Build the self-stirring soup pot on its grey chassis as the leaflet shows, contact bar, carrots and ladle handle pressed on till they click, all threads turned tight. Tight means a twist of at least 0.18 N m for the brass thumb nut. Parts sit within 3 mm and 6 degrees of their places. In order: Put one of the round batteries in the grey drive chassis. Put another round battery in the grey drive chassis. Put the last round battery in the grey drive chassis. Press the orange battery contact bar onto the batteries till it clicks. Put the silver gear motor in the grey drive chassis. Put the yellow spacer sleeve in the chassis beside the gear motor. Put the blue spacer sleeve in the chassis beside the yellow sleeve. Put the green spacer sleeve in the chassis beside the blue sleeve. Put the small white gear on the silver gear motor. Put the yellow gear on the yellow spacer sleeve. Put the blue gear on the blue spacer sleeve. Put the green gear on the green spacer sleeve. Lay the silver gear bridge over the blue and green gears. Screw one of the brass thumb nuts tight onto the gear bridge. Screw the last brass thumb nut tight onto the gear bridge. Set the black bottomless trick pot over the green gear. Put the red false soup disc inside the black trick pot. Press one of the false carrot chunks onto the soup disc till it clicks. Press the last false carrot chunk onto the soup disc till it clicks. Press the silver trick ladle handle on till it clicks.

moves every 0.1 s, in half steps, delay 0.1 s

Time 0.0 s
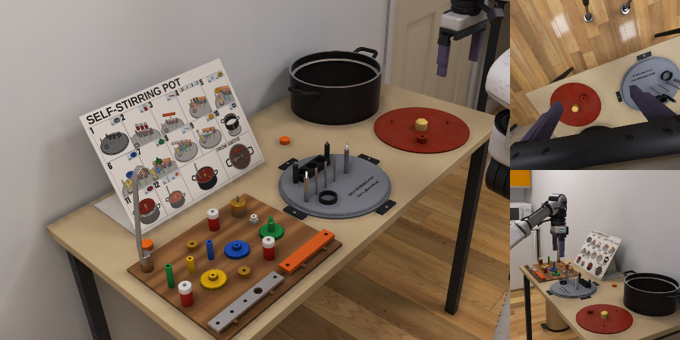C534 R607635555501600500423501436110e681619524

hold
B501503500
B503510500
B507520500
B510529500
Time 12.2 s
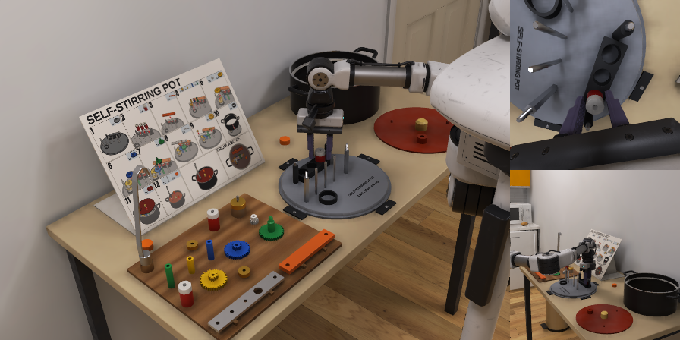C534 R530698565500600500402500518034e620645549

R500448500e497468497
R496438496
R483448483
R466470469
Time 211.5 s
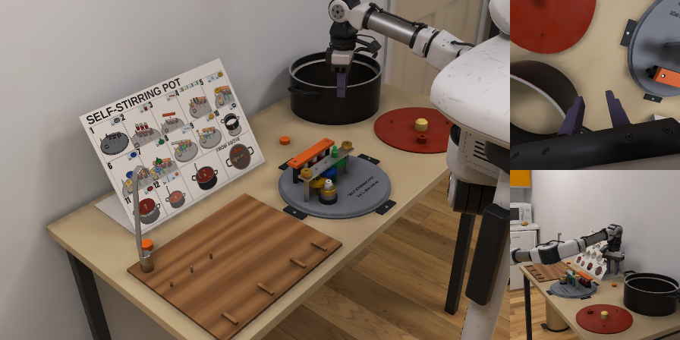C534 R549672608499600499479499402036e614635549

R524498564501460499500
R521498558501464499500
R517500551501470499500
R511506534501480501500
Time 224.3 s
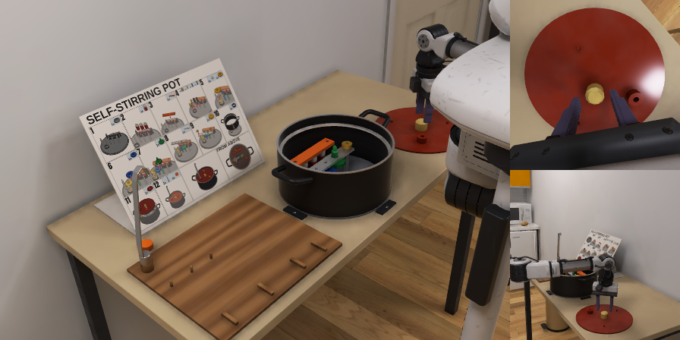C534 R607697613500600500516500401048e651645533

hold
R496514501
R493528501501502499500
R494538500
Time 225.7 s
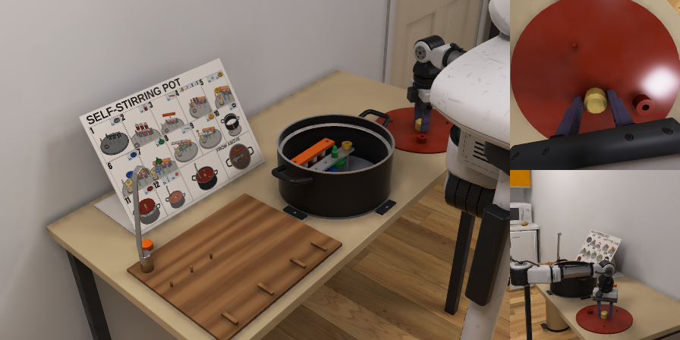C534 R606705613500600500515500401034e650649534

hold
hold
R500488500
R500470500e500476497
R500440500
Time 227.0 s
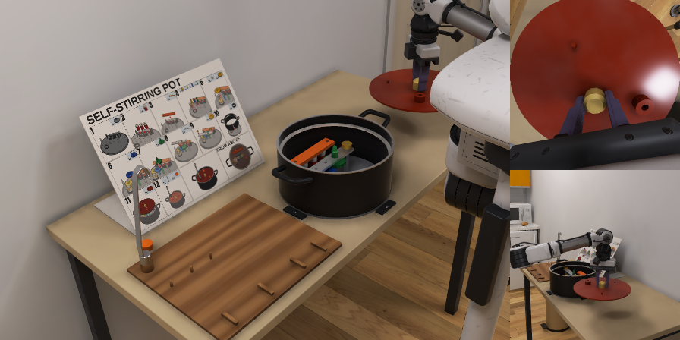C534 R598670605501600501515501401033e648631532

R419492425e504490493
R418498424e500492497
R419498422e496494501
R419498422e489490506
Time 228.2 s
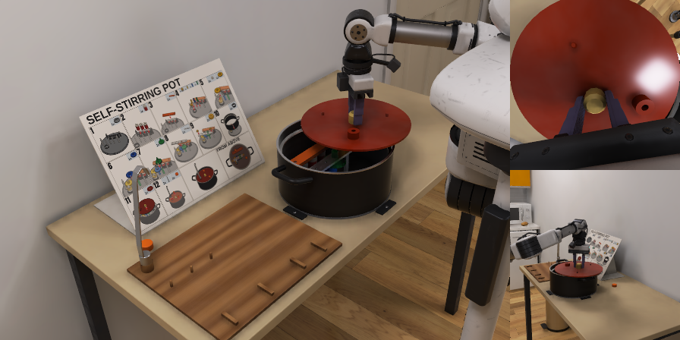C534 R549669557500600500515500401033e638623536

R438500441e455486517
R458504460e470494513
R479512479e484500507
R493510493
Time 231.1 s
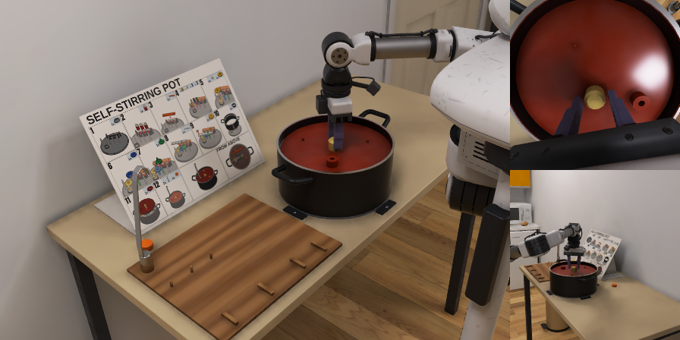C534 R538676547500600500515500401042e629623541

R484458530500506500500e480480500
R472480554500508500500e466488509
R461496579500510500500e451500518
R452500593500512500500e438506523
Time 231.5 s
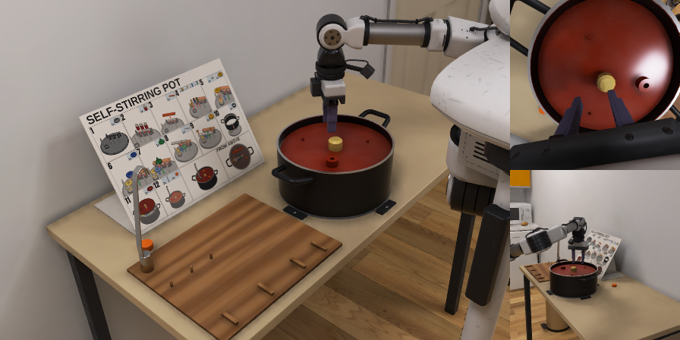C534 R534668554500600500510500400042e625619541

R448502603500514500500e428510524
R446504605500514500500e424512523
R448510603500514500500e419516521
R449520602503514500500e417522519
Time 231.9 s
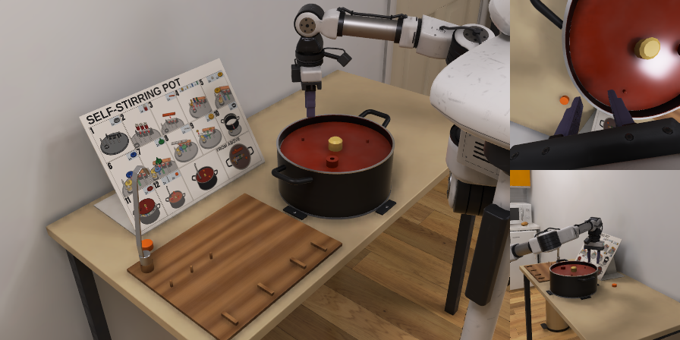C534 R523668575500600499500499400042e610621546

R452542593503514500500e421532517
R456564584503516500500e428542516
R465586567501516501500e443550514
R472600554501514501500e458556511
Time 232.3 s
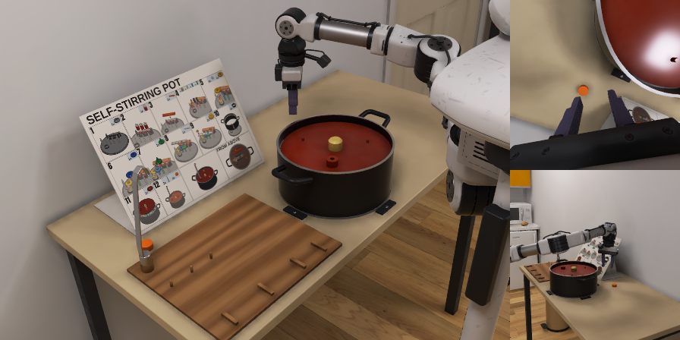C534 R513678593500600499490499401042e594627549

R479604544503512500500e465556510
R483596534503512500500e470548507
R489574523
R494548511501504501500
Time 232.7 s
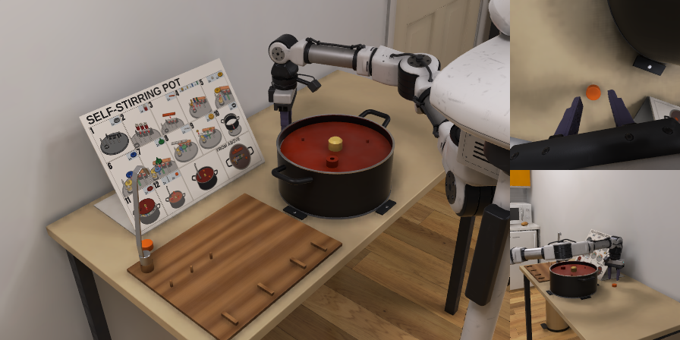C534 R509697601500600500481500402042e585638551

R499522504
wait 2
R500500500
hold
R497506500
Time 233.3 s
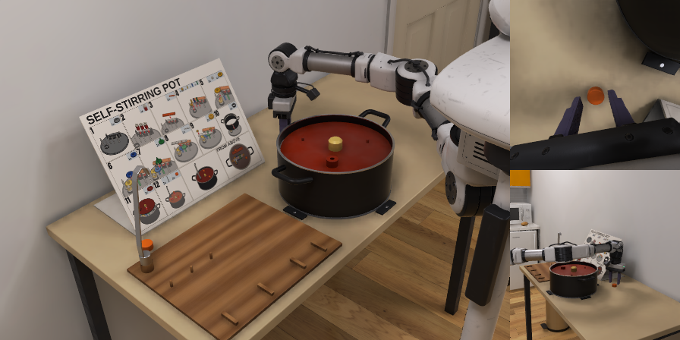C534 R509702602499600500480500402042e584642552

R494514500
R494522500500500497500
R497524500
R499520499
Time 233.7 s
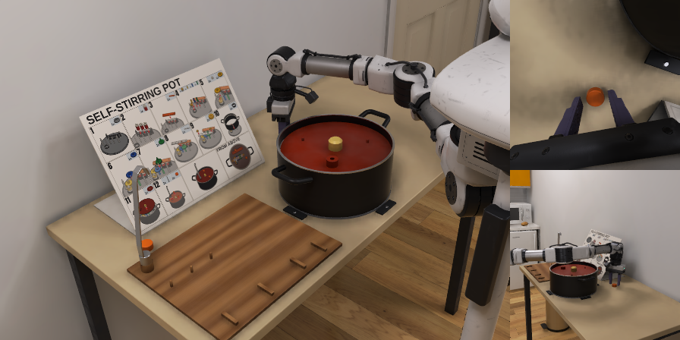C534 R508705602500600500480500402042e583643552

hold
hold
hold
R500500500500500500477
hold
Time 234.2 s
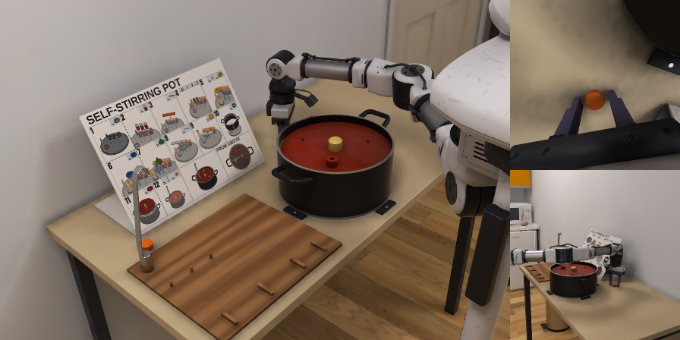C534 R508707602501600500480500402042e583644552

hold
hold
hold
hold
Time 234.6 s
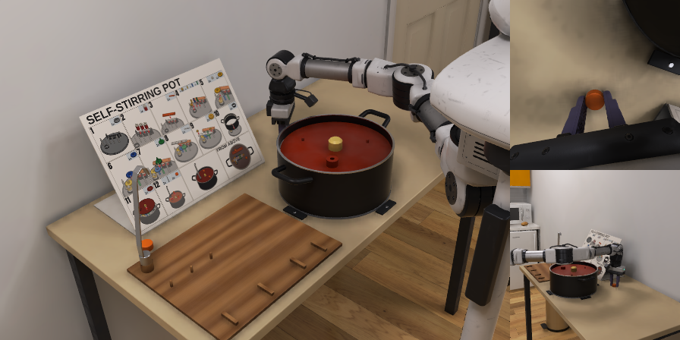C534 R508707602501600500480500402028e583644552

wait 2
R500486500
R500468500
R501440490e507462496
R504416479
R508400469
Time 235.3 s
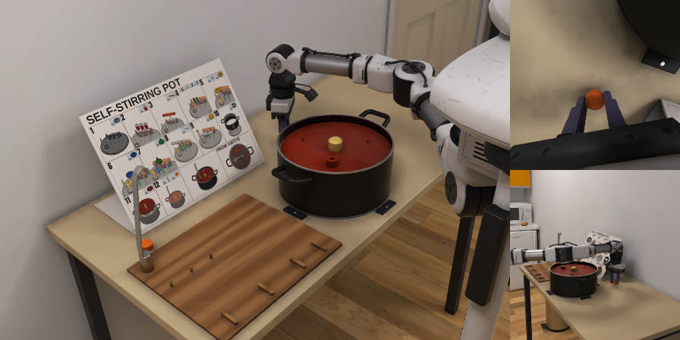C534 R508701602501600500480500402028e583641551

R511396460499500501500
R513398450e534442489
R513406439e537442486
R517426421e545450486
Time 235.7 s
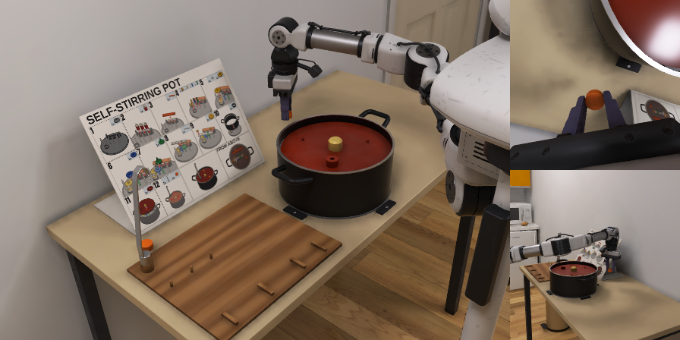C534 R510680594500600500480500402028e589630550

R522450404e557462486
R527474394e562470486
R527492391e558478487
R522514401e551490491
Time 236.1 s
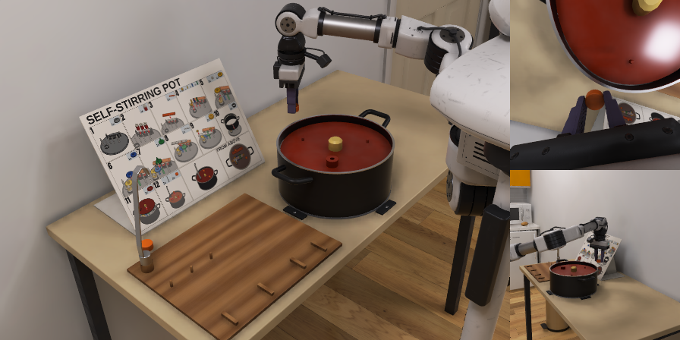C534 R515668575500600501480501402028e600621547

R520528418e538516501
R513536448e523540511
R506532475
R500520492499500501500
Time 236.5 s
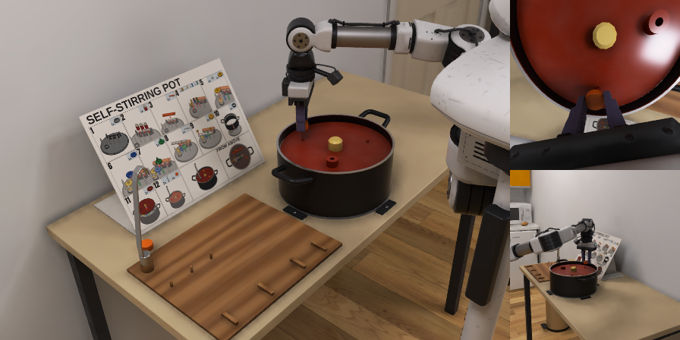C534 R519673559500600500480500402028e609623547

R500508497
hold
R500500500
hold
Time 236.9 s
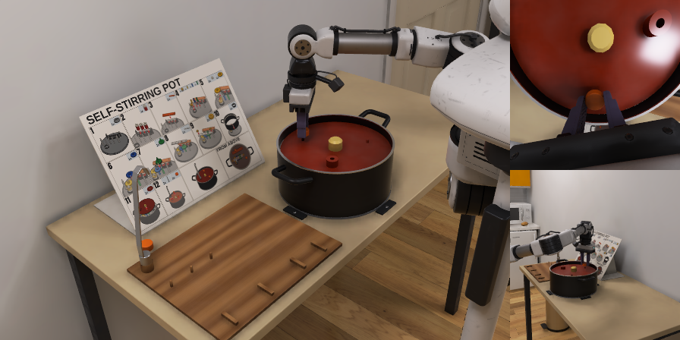C534 R519675557499600500480500402028e609625547

hold
hold
hold
R499500499
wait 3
R501506501501500499500
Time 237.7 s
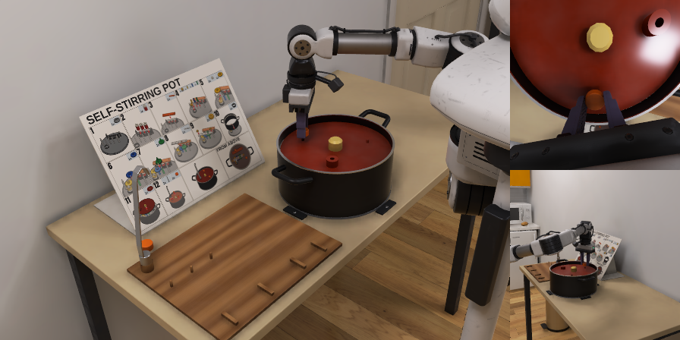C534 R519675557500600500480500402028e609625547

R503512503
R501516501500500497500
R500516500
R500514500
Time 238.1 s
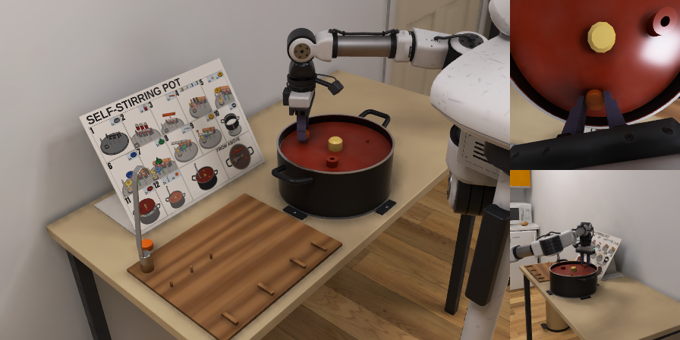C534 R519678557501600500480500402028e609626548

R500510500
R500506500
hold
hold
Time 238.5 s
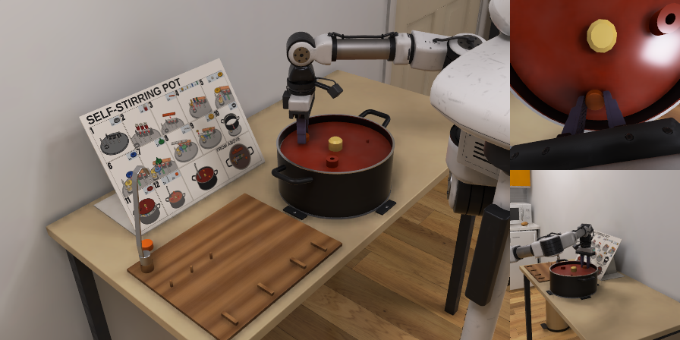C534 R519679558501600500480500402028e609627548

hold
R500506500
R500512500
R500518500
R500522500
R500524500
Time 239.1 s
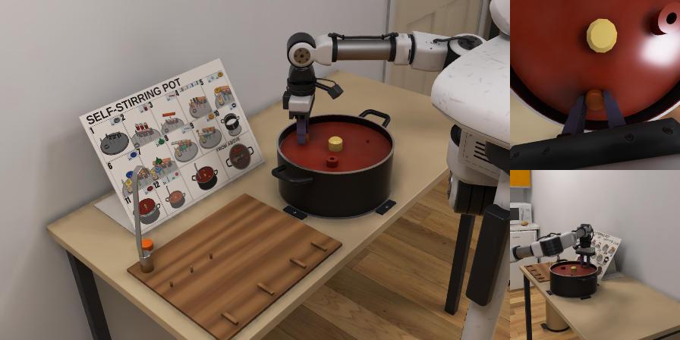C534 R519680557501600501480501402028e609627548

R500524500
hold
hold
R500512500
R500502500
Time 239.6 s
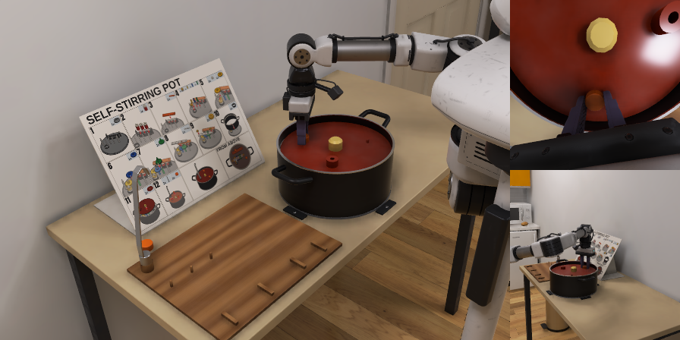C534 R519680557501600501480501402028e609628548

R500496500
R500490500
hold
hold
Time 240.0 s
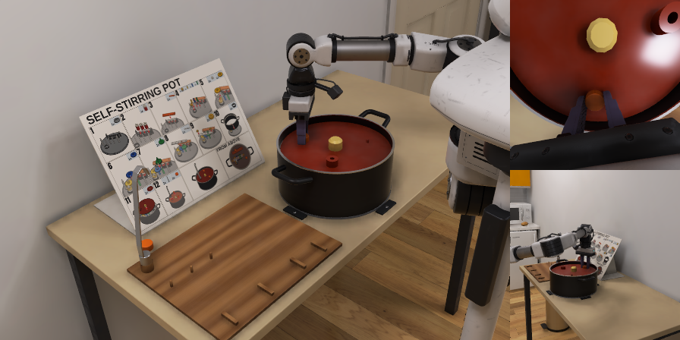C534 R519680558501600500480501402028e609628548

hold
R501502499
R501506499499500499510e499494499
Re499496499
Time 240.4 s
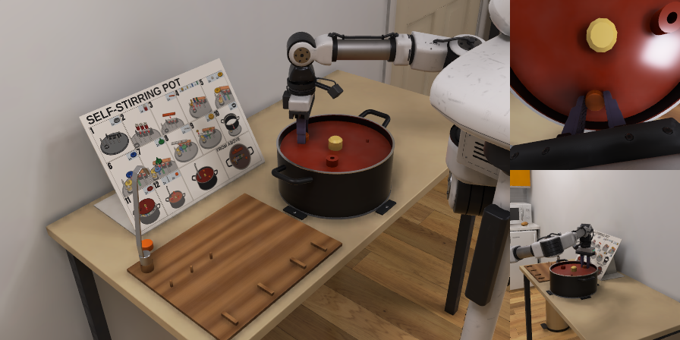C534 R519680557501600500480501402028e609628548

R500502500500500500500
hold
hold
hold
R497486497
